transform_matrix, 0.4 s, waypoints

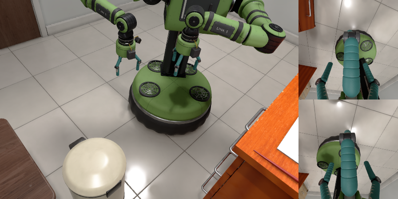R 278 -307 538, 0 0 -100, 0 -100 0, 102. L 343 -65 621, 0 0 -100, 0 -100 0, 102. Camera 1072 -252 1183, -69 7 -73, -1 99 10
right matrix: 1.000 0.002 -0.003 0.278 0.002 -1.000 -0.001 -0.307 -0.003 0.001 -1.000 0.538; gripper: 0.102
left matrix: 1.000 0.001 0.000 0.343 0.001 -1.000 0.000 -0.065 0.000 0.000 -1.000 0.621; gripper: 0.102

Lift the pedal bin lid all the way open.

right matrix: 0.984 -0.120 0.132 0.315 -0.116 -0.992 -0.041 -0.332 0.136 0.025 -0.990 0.499; gripper: 0.058
left matrix: 1.000 0.001 -0.001 0.343 0.001 -1.000 0.000 -0.065 -0.001 0.000 -1.000 0.620
